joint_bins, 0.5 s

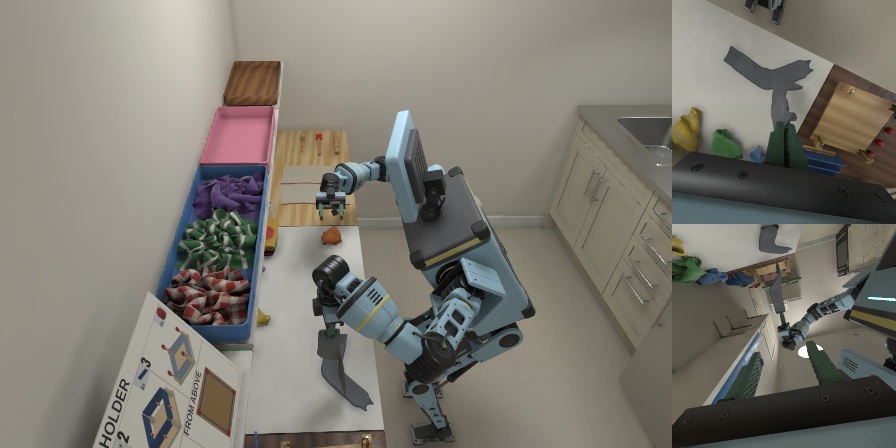R joints 88 69 -52 116 164 -48 102, 450 -164 271, 1 100 1, -100 1 0, 60. L joints 149 61 -86 96 107 -115 -131, 475 377 303, 0 0 -100, -17 99 0, 4. Torso joints 316. Base. Camera 518 1239 1348, -5 -78 -62, -100 5 2

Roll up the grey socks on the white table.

128 128 128 128 128 128 128 139 128 128 128 128 128 128 128 12 128 128 128 128
